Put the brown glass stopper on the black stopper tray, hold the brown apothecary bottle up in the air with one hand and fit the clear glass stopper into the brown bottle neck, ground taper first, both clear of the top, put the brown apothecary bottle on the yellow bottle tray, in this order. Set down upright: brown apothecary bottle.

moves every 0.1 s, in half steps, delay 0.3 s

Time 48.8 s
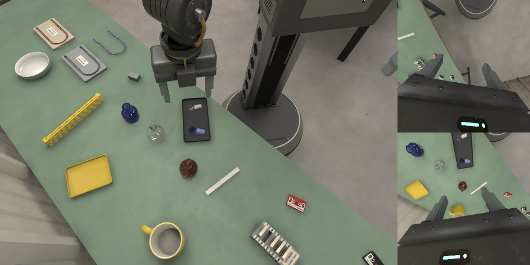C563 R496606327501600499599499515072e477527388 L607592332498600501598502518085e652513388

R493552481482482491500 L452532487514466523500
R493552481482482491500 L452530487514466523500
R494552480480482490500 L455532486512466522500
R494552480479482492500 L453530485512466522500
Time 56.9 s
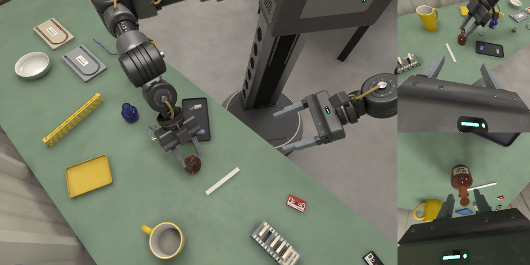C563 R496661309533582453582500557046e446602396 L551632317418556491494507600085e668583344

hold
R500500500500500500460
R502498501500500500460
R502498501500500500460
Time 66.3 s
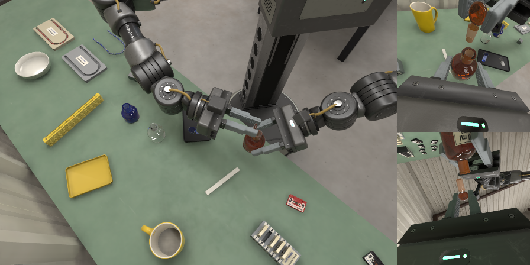C563 R534620313593511466534503594021e445596398 L535644316414550488486500599054e653597345

R450544523507490542500
R454550537507490542500
R453554542509490543500
R457556544509490543500
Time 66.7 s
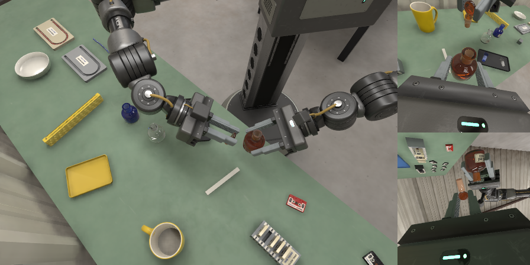C563 R522625311589537472527508596021e446595396 L535644316414550488486500599054e653597345

R461556544507490542500
R468556548507490542500
R476554554506490544500
R484554556506490544500
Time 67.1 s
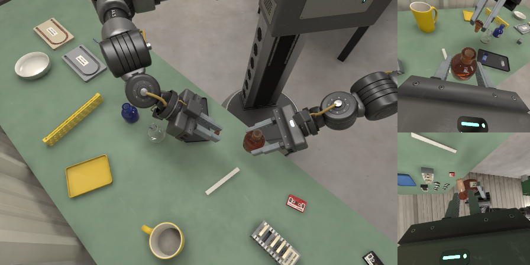C563 R513635318577561480519509598021e446594395 L535644316414550488486500599054e653597345

R488554558507490542500
R488554558507490542500
R487550555508490540500
R490542546507492535500
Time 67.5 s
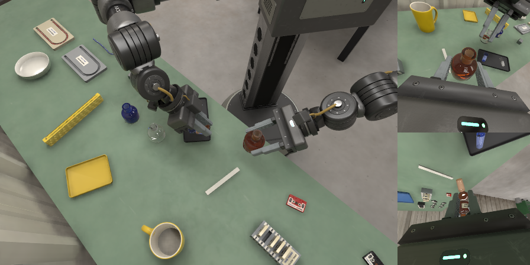C563 R508645327558580487510509599021e446594395 L535644316414550488486500599054e653597345

R493532538505494526500e503502480
R494528532504494524500e505490484 Le501498498
R494526532504494521500e505480484 Le501498498
R494528532505494522500e505480480 Le501500498
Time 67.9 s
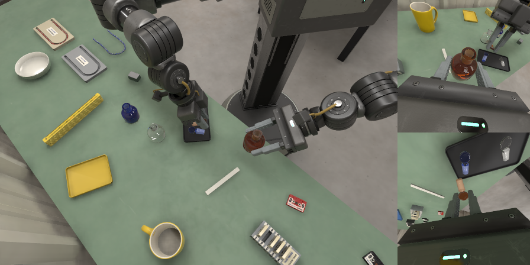C563 R505655338536593494502506600021e447596392 L535644316414550488486500599054e653597345

R493528534504494524500e506476478 Le501500498
R492530532504494524500e510478473 Le501502498
R493540531504496521500e510488476
R493550526503496518500
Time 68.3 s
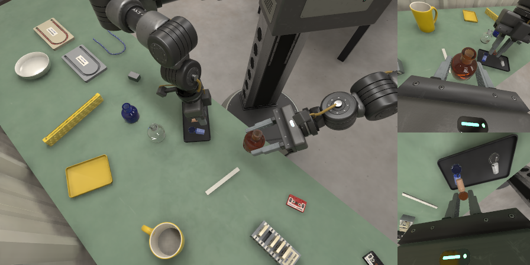C563 R504660344522597497498503600021e448593389 L535644316414550488486500599054e653596345

R496552518502498513500
R497544508
R501530503
R500516500500500500500
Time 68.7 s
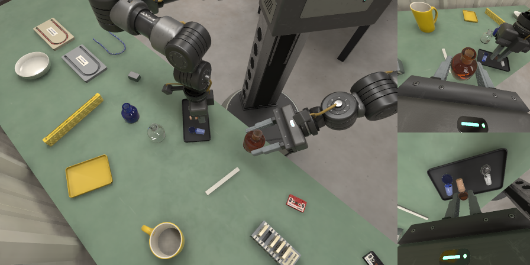C563 R503668350508600500494501600021e450591384 L535644316414550487486500599054e653597345

hold
hold
hold
R502500501500500500510
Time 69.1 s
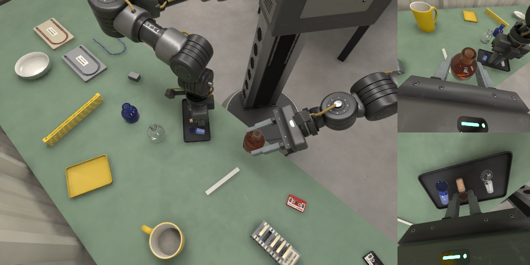C563 R503675350506600500494500600021e450593383 L535644316414550488486500599054e653597345

R502500501500500500509
hold
R500498500
R500494500
R500486500
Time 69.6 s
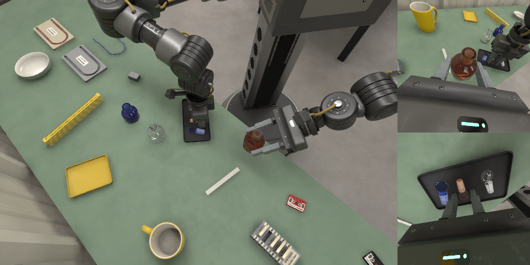C563 R503675351506600500494500600030e450593383 L535644316414550488486500599054e653597345

R499476502501498498505
R496466507501496494500
R491462515502494485500
R484470526505490477500
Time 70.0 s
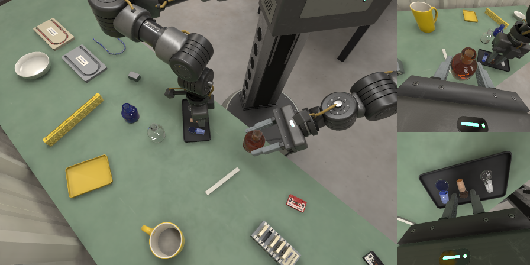C563 R502673350506600500493500600030e450592383 L535644316414550488486500599054e653597345

R480480532506486471500
R476490535506484468500
R476494535505484465500
R476500535505484465500
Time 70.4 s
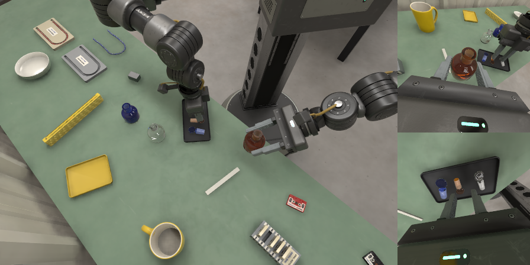C563 R500667354516599503488499599035e447591391 L535644316414550488486500599054e653597345

R481502531505486470500
R485504524504488479500
R492502514501492487500
R496502507
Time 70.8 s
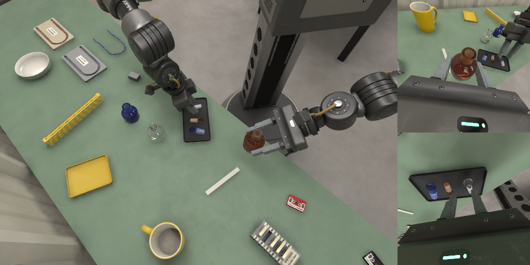C563 R496666360537592509477499597035e444593406 L535644316414550488486500599054e653597345

hold
hold
hold
R500506500
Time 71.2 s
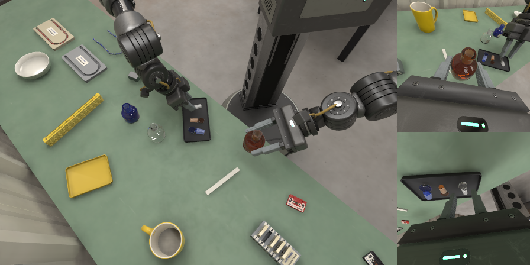C563 R494667363544589512473501596035e443593411 L535644316414550488486500599054e653597345

R500516500502502501500
R502528501
R502532501
R502526501
R500516500
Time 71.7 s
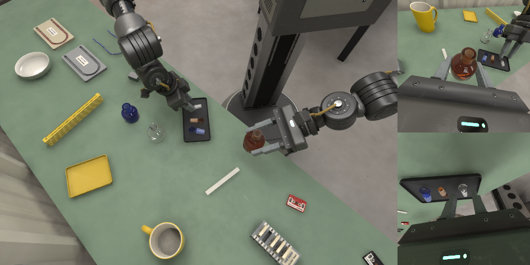C563 R494669363544589512473500596035e443593411 L535644316414550488486500599054e653597345

hold
hold
R500500500
R500500500500500500465
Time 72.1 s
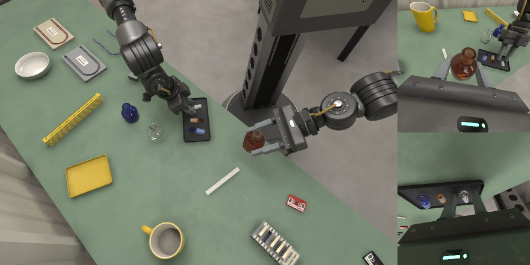C563 R494673363544589512474500596035e443593409 L535644316414550488486500599054e653597345

hold
R502500501
hold
hold
hold
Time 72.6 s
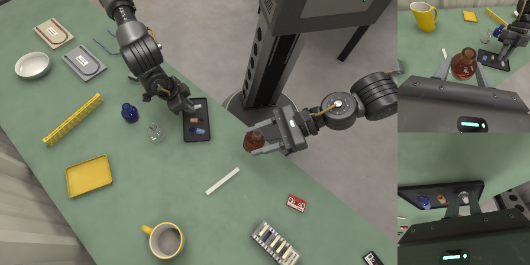C563 R494674363544589512474500596021e443593409 L535644316414550488486500599054e653597345

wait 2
R500490500
R500478500497498501500e497506508
R501462498490492501500
R500450496482484503500
R499446483476476504500
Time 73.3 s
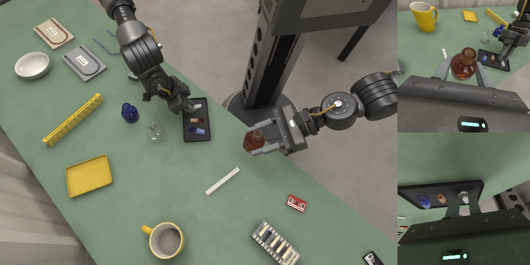C563 R494673363544589512474500596021e443593409 L535644316414550488486500599054e653597345

R500448469472472507500e502486501
R502454454471470505500e498484487
R502458447470470507500
R501458444468470506500
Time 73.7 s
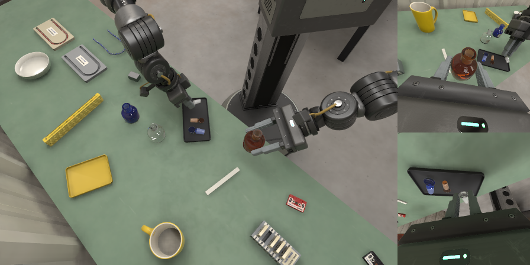C563 R494663361541591506463511592021e443594413 L535644316414550488486500599054e653597345

R501458444468470506500
R501458444469470504500
R502458443469470504500
R502458443468470506500
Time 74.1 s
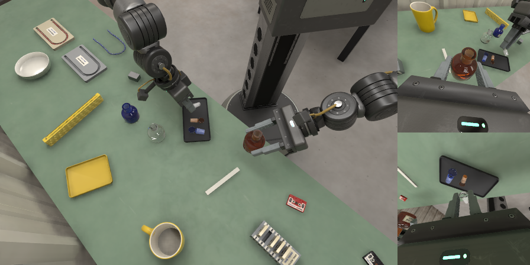C563 R494655351537593495444526579021e443591410 L535644316414550488486500599054e653597345

R502458443468470506500
R503456445468472506500
R504456444468472506500
R509458447468472506500
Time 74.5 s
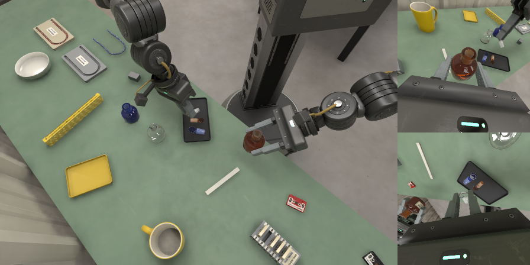C563 R494647340536592483429538559021e444591407 L535644316414550488486500599054e653597345

R515458448469470504500
R525460452469470504500
R535460456468470506500
R541462460468470506500
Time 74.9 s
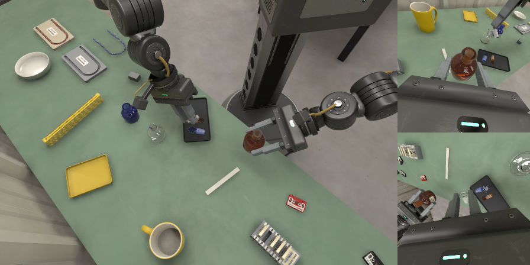C563 R495639329537588471418545535021e444590403 L535644316414550488486500599054e653597345

R546462460468470506500
R544462459469470504500
R544462459469470504500
R545464462468470506500
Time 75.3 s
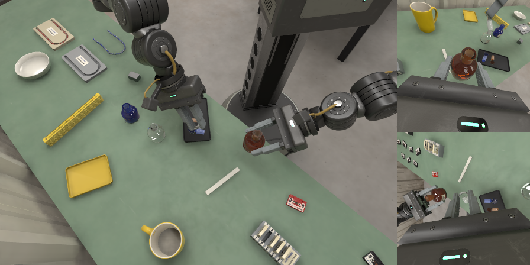C563 R502632321540583461412547508021e445589400 L535644316414550488486500599054e653597345

R548466468468472506500
R552470480468472506500
R558476494469470504500
R564482507469470504500
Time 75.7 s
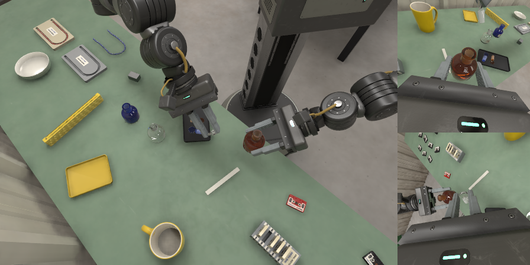C563 R510625313546576453411542481021e446589395 L535644316414550488486500599054e653597345

R565484512469470504500
R568486516469470504500
R568486516469470504500
R564488514468470506500
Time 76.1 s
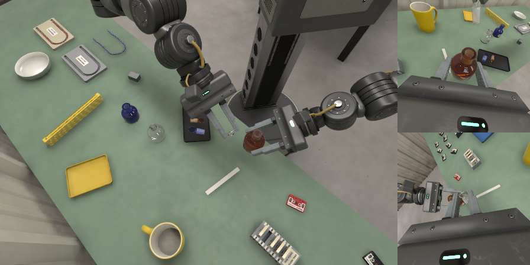C563 R522620312553567448416532456021e446589394 L535644316414550488486500599054e653597345

R555492513468470506500
R539500510469470504500
R522506506470470503500
R508510503476476504500
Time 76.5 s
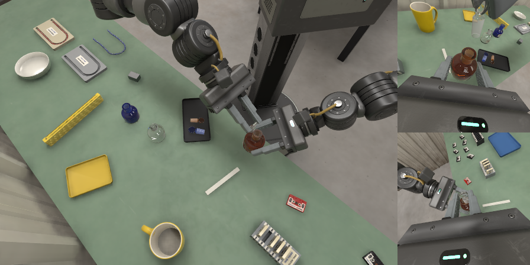C563 R534618315561558446426517435021e447589393 L535644316414550488486500599054e653597345

R502508501483484504500
R502504501492492502500
hold
hold
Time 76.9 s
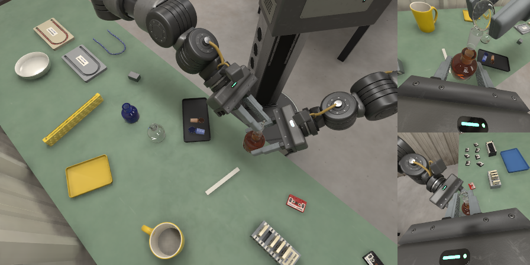C563 R538619316568551448438502421021e446591395 L535644316414550488486500599054e653597345

hold
R499504502
R498508503499500497500
R500512504
R500512504
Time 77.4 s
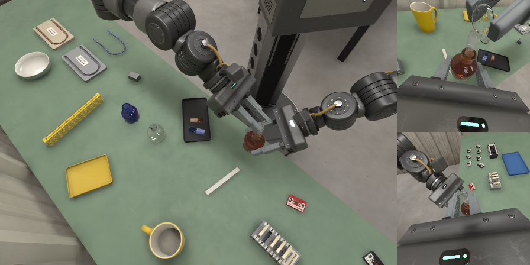C563 R538620316569550448440500420021e446591396 L535644316414550488486500599054e653597345

R501514503
R500516500
R500520500
R500526500
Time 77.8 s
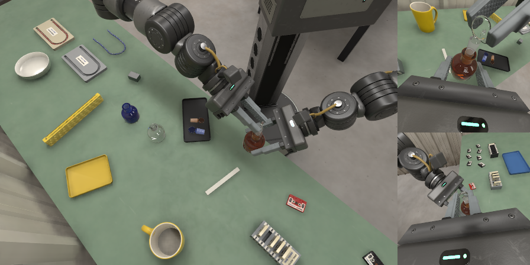C563 R538622316570549448440501420021e445591397 L535644316414550488486500599054e653597345

R500526500
R500522500
R500516500
R500512500
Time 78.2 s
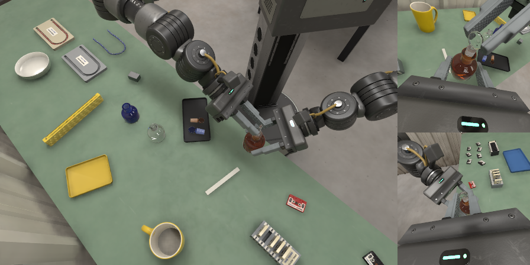C563 R538626316570549448440501420021e445592397 L535644316414550488486500599054e653597345

hold
R502504501
R502498501
R502492501
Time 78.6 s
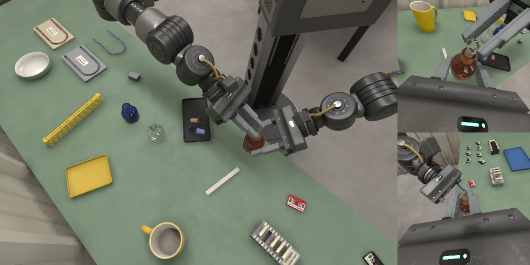C563 R538629316570548448440501420021e445592398 L535644316414550487486500599054e653597345

R502492501
hold
hold
R500500500
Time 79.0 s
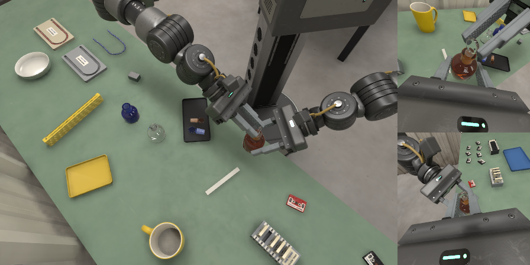C563 R538628316570549448440501420021e445592397 L535644316414550488486500599054e653597345

R500502500500500500514
hold
hold
hold
R502500501
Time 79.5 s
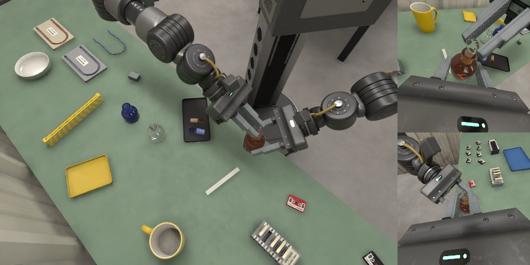C563 R538628316570549448440501420021e445592397 L535644316414550487486500599054e653597345

R503504499
R506510499
R508520495499500502500
R509526494
R509524494
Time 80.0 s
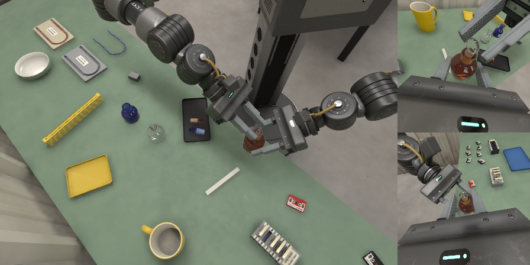C563 R538628316570549448440501420035e446592397 L535644316414550488486500599054e653597345

R505516496499500502500
R503508499
hold
R502500501
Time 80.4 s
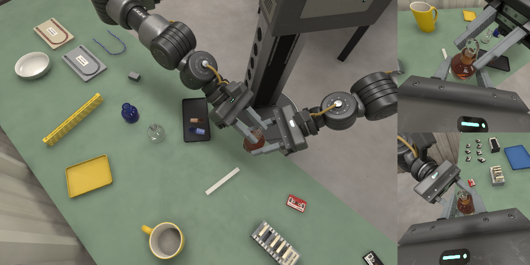C563 R540632315570549448440500420035e446593395 L535644316414550488486500599054e653597345

hold
R500500500500500500465
hold
hold
hold
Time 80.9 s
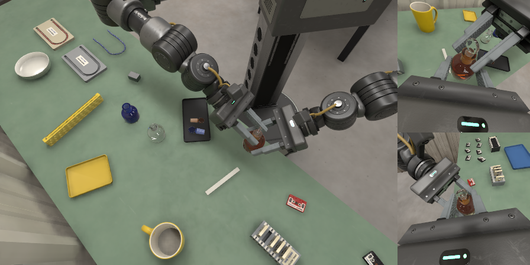C563 R540634315569550448440499420035e446593394 L535644316414550488486500599054e653597345

hold
hold
hold
hold
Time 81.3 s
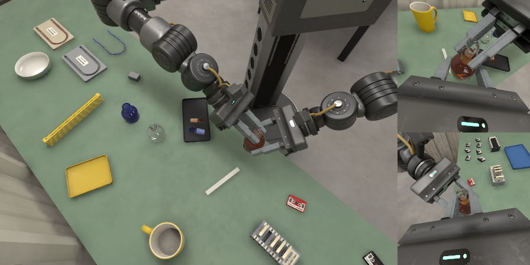C563 R540634315569550448440499420023e446593394 L535644316414550488486500599054e653597345

L502500501500500500526
hold
hold
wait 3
R496498500498502499500 L504496500
